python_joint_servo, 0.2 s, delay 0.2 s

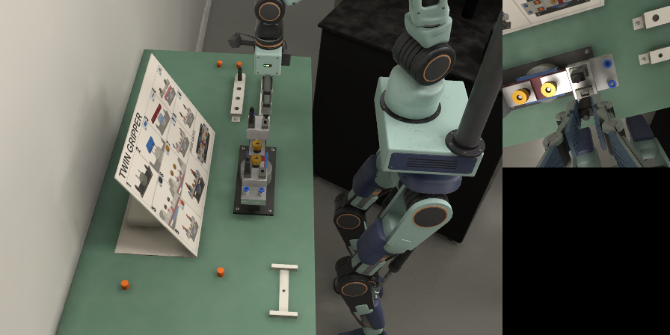R joints -28 8 -24 126 4 47 0, 386 31 188, -1 -1 -100, 1 -100 1, 17. Torso joints 418. Base. Camera 360 1154 1144, 4 -69 -73, -100 -7 1
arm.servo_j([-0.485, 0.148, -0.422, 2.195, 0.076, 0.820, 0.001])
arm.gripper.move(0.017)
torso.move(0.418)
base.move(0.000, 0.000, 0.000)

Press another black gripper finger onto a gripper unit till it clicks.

arm.servo_j([-0.484, 0.158, -0.417, 2.209, 0.085, 0.790, -0.003])
arm.gripper.move(0.009)
